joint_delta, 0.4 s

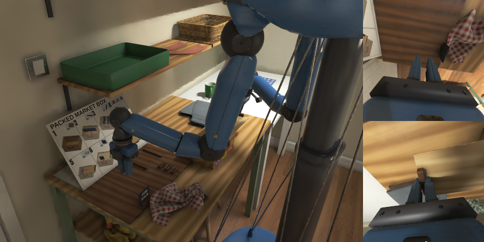R joints 19 -7 112 6 -95 -30, 418 -309 105, 20 4 -98, -21 98 0, 13. L joints 35 4 106 0 -110 70, 388 429 132, 0 0 -100, -97 -26 0, 18. Torso joints 757. Base. Camera -367 870 815, 63 -61 -48, -69 -72 0

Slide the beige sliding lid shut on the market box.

R498499501501500503487 L500500500500500500510 B500500500
